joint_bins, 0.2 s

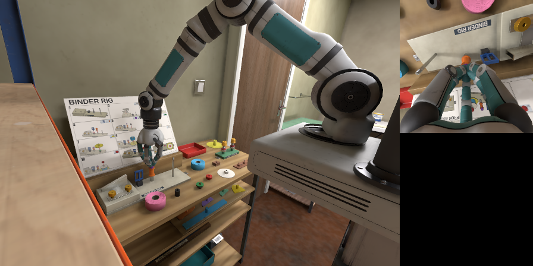R joints -24 47 95 0 38 2, 579 230 98, 1 0 -100, 93 37 1, 2, tips 0 -8 148, 11 -3 148, 6 8 148, -5 7 150, -10 -3 148. Torso joints 785. Base. Camera -32 563 458, 68 -66 -31, -68 -73 7

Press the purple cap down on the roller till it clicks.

128 128 128 128 128 128 0 128 128 128 128 128 128 128 128 128 128 128 128 128 128 128 128 128 128 128
